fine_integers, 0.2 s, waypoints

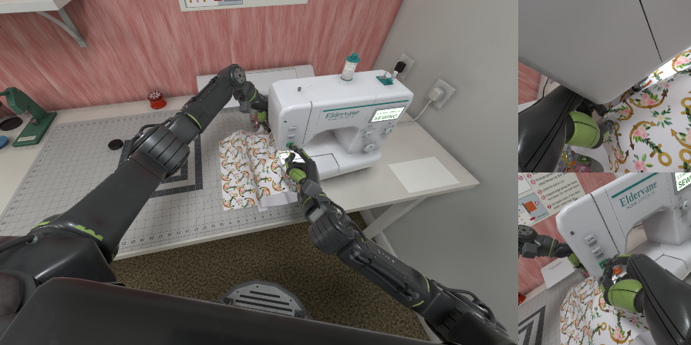R 439 1 155, 49 77 -40, 86 -48 14, 0, tips 32 78 95, 29 109 122, 5 40 64, -10 37 59, -22 37 55. L 648 55 98, 2 -4 -100, -34 94 -5, 0, tips 19 -45 122, 18 -59 124, 6 -45 62, -10 -43 56, -22 -42 51. Base. Head 8 53. Camera 95 10 580, 59 9 -80, 15 -99 0
43856,92,15496,-19380,-12586,-13728,0,3232,7820,9473,2852,10920,12189,546,4019,6385,-968,3718,5912,-2197,3736,5477,64828,5499,9831,-5424,30781,-714,0,1915,-4457,12160,1814,-5855,12387,643,-4523,6249,-973,-4344,5553,-2197,-4170,5075,0,0,0,1471,9280

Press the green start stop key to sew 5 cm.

43013,-162,15466,-19357,-12639,-13655,0,3225,7826,9477,2890,10972,12174,540,4040,6424,-971,3723,5905,-2183,3738,5467,65003,5578,9806,-5419,30778,-707,0,1794,-6136,11356,1968,-3968,11564,639,-4456,6319,-982,-4367,5534,-2136,-4092,5153,6,8,0,1448,9272
